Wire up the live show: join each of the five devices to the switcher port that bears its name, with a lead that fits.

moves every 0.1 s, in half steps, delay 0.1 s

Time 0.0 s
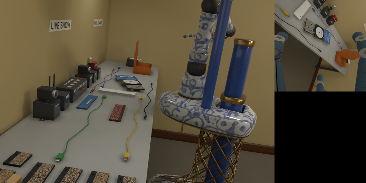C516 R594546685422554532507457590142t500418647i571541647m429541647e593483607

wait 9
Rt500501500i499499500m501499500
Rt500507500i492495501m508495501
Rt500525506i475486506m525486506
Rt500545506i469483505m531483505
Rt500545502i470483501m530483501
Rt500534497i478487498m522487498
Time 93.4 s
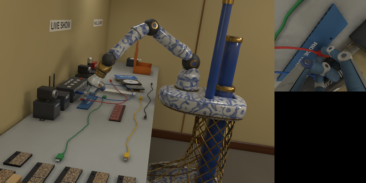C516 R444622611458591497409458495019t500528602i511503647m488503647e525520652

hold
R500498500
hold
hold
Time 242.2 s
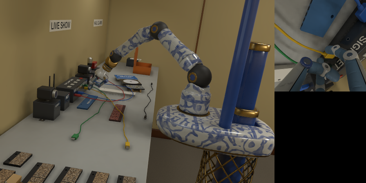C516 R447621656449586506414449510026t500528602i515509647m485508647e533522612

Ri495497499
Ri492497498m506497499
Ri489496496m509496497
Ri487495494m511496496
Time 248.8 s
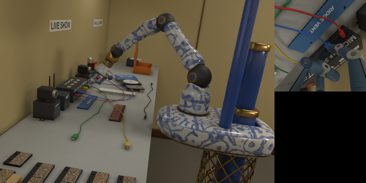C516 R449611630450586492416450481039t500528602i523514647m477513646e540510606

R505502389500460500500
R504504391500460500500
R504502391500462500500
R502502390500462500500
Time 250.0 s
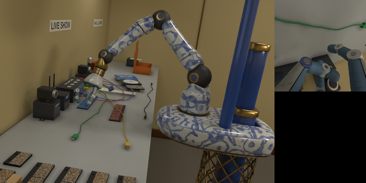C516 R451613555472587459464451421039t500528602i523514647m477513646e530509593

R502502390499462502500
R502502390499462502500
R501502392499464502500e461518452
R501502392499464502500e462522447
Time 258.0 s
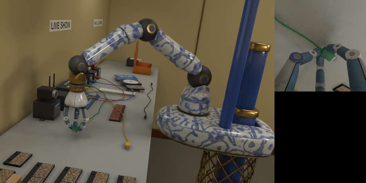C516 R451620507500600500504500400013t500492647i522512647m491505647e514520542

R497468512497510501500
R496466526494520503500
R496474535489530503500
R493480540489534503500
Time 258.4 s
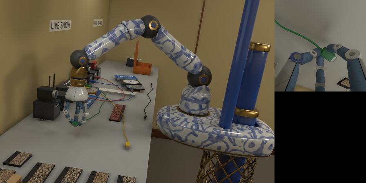C516 R450615511498600496493496400013t500492647i522512647m491505647e516516545

R493482540489536503500
R495486539489536503500
R495486539490534506500
R494488541491534507500
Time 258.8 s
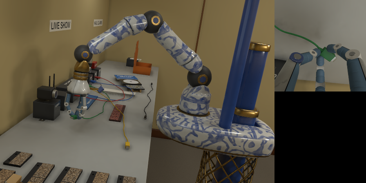C516 R449611519494599489467488406013t500492647i522512647m491505647e519511551

R494488538491534507500
R494488538490534508500
R495490539490536508500
R495490539492536509500
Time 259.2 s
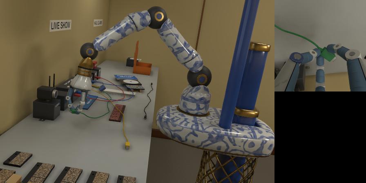C516 R447608528484597485443478421013t500492647i522512647m491505647e524505557

R494490538492534509500
R494492538494534510500
R494492538494534510500
R495492536494534510500
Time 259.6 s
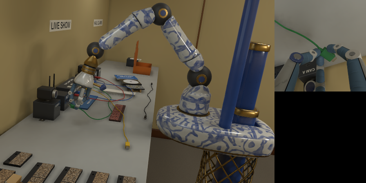C516 R446607535474595485429471436013t500492647i522512647m491505647e527502559

R495492536497536510500
R495492536498536511500
R493492535497534512500
R493490535497534512500
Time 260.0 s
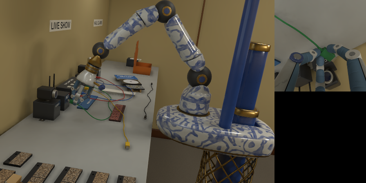C516 R444605543463592490417463458013t500492647i522512647m491505647e531499558

R493490535498534511500
R494494534500536512500
R493494535500534512500
R494492529501528510500
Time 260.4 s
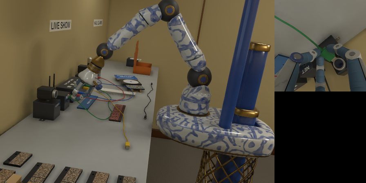C516 R442603552453588501413454483013t500492647i522512647m491505647e535497552

R496492523500520507500
R497496512
R499500506502504501500
R499500502
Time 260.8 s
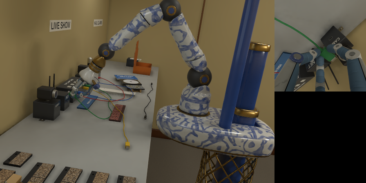C516 R442602555451587505413451491013t500492647i522512647m491505647e536496550

hold
hold
R495512497497500489500
R488524493494500475500
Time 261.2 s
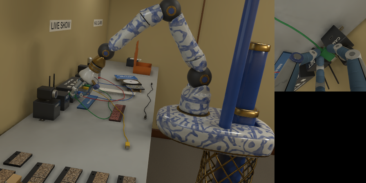C516 R441603555451587506413452491013t500492647i522512647m491505647e535496549

R483532493492500467500
R482534492491502464500
R481534493489502463500
R478536494489502463500
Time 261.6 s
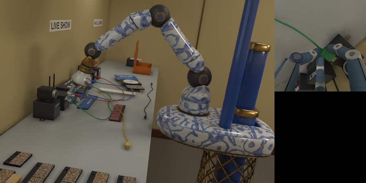C516 R439610553474597501404474495013t500492647i522512647m491505647e525504552

R478536494491502464500
R479534492492500467500
R484530495493500480500
R490524497496500491500
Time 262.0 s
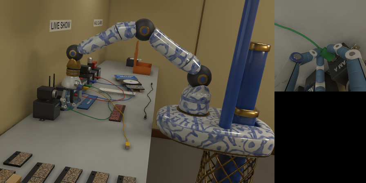C516 R435617552499600494400499496013t500492647i522512647m491505647e511520555

R495512497
hold
R500500500
hold
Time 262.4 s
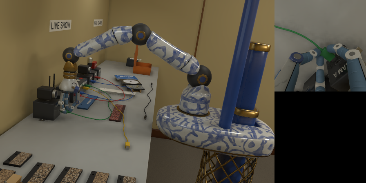C516 R434620551501600493400501496013t500492647i522512647m491505647e508526555

hold
R497500501
R492500502
R492500502
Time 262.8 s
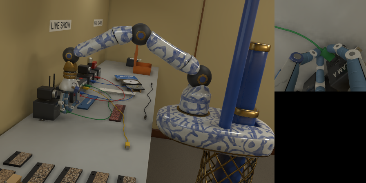C516 R433620552501600493400501496013t500492647i522512647m491505647e508526555

R493500500
R493500500
R490498501
R489498503
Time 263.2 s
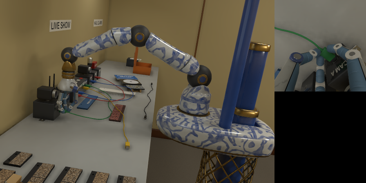C516 R432620552501600493400500496013t500492647i522512647m491505647e507528556

R489498503t500499500i497499499m501499500
R490500501t500500499i495499498m502499500
Ri492500497m503499500
Rt500504497i489502496m505501499
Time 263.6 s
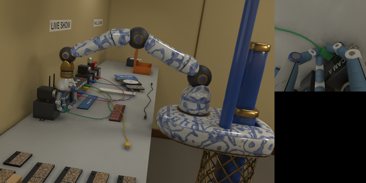C516 R430620552501600493400501496015t500489647i523510647m490504647e506530556

Rt500507496i487503496m507502498
R497498501501500503500t500509496i485503496m508503498
R493498500501500510500t500510496i483503496m509504497
R487498502500500519500
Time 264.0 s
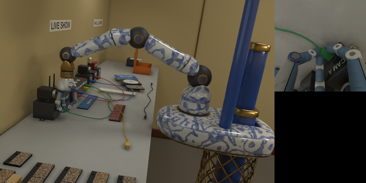C516 R430620552500600493400500496014t500491647i522512647m490504648e506530556

R484496504502502524500t500502500i498499500m501501499
R481496505504502525500i497498498m503501498
R480496502502500524500t500506498i495497497m504501498
R481498500501500522500t500514494i492498496m506503497
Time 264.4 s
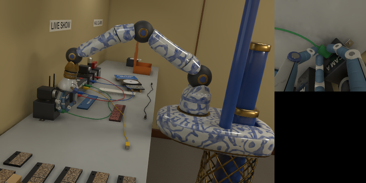C516 R428619552483598495402483496018t500484650i521511647m490503646e511521555

R483498501501500514500t500522489i492499496m507505498
Rt500530483i493501497m506508499
Rt500536477i492502498m506509500
Rt500511495i499500501m499501501
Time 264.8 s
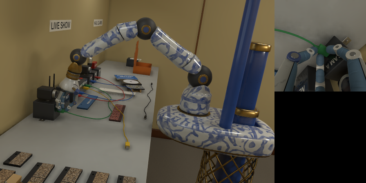C516 R428619553478597495403478496015t500487648i520514646m492506646e512519555

Rt500514494i499497502m499499502
Rt500518493i499495502m498497502
Rt500525489i499495502
Rt500531484i499496501m501502501
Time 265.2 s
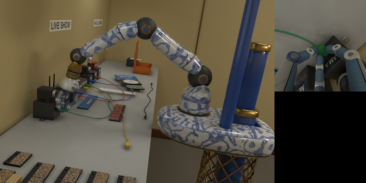C516 R427618552478597495403477496017t500484650i519511648m490503648e512519555

R496506500t500536478i500497499m503503498
R505506499
R511504497
R511500497t500499499i497498497m502497498
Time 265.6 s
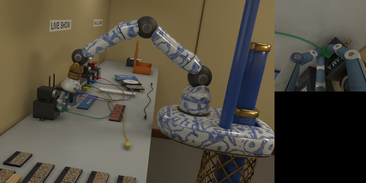C516 R430619552478597495403478496012t500496645i523512649m490507648e513517555

R503496499t500490503i492499495m503495498
Rt500481506i489500493m505494497
Rt500481506i486500493m506495497
Rt500491503i487500495m507498497
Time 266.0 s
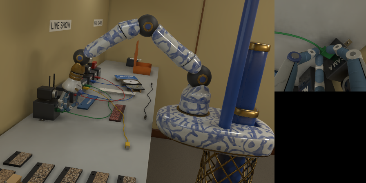C516 R431619552477597495403476496018t500482649i519512644m490502646e515516555

Rt500506499i488500498m508501498
R502500501t500502497i501505498m495505499
Rt500501497i511510496m488508498
Ri511508495m487507498
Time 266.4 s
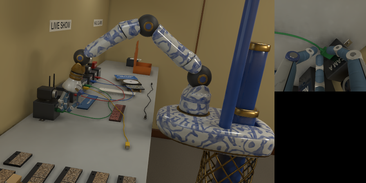C516 R431619552477597495403476496019t500483648i519514644m489505646e515515555

Ri513505499m487507500
Ri504499504m496503502
Ri499497505m501501502
Ri496496504
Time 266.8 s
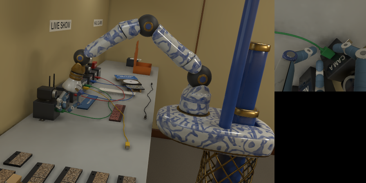C516 R431619552477597495403476496038t500483647i531520644m477512646e515515555

Rm503499500
hold
Rm501500500
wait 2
R509480496500498500500
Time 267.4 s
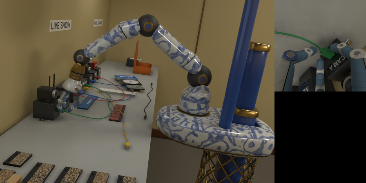C516 R431619552477597495403476496033t500483647i528517646m480511647e515515555

R519460488500494500500
R533456468500482504500
R543466447500470507500
R545478436499464509500
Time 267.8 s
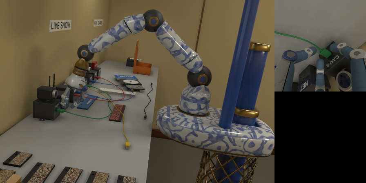C516 R437611545474596492405473484033t500483647i528516646m480511647e522507554

R544488433498462508500
R541496434496462507500
R541500431496462507500
R539504430496462507500
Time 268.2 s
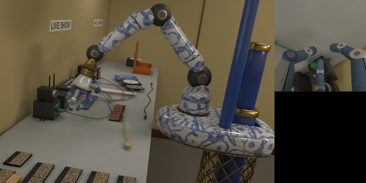C516 R445610532472595484413468462033t500483647i528516646m480511647e526503554

R537506429496462507500
R536506431496462507500
R536506431494462506500
R537506429494462506500
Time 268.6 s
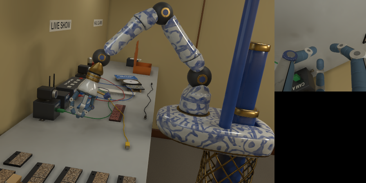C516 R453611517472593475429462440033t500483647i528516646m480511647e529501555

R536506431494462506500
R537506429492462505500
R536506431491462504500
R536506431491462504500
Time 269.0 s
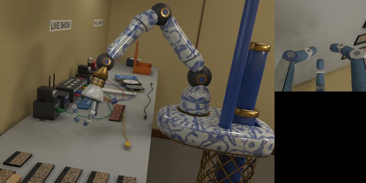C516 R461612501477590463450457425033t500483647i528516646m480511647e527502557

R535506430492462505500
R536506428491462504500
R534506427491462504500
R533508429492462502500
